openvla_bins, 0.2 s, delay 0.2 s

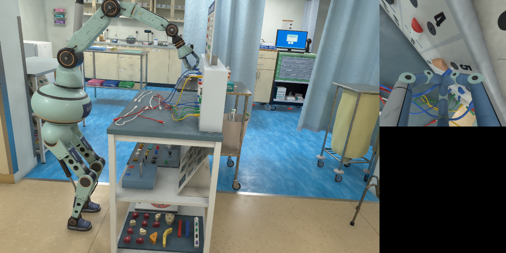R 29 -338 1686, 51 82 25, 38 5 -92, 1, tips 0 -10 134, 4 3 130, -9 6 134. Base. Camera 1336, 7 -94 -33

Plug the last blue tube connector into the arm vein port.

131 128 128 128 128 128 0 128 128 128 128 128 128 128 128 128 128 128 128
